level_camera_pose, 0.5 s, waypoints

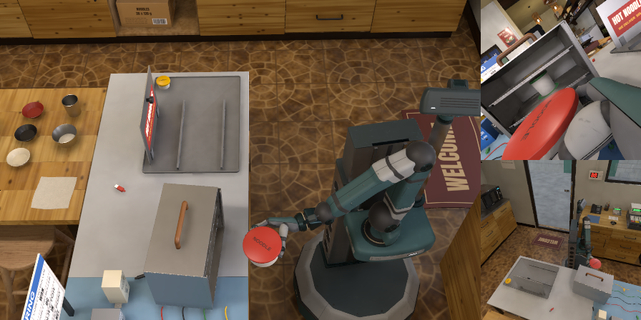R 21 1659 888, -57 21 -79, -81 0 58, 96, tips 14 -19 119, 20 106 123, 3 102 126. Base. Camera 1775, -3 80 60, 100 3 0
R505915472443521421419500558096t500500500i500500500m500500500 B500500500

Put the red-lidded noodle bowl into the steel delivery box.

R492924474438515423422501562094t501513503i500481505m502481500
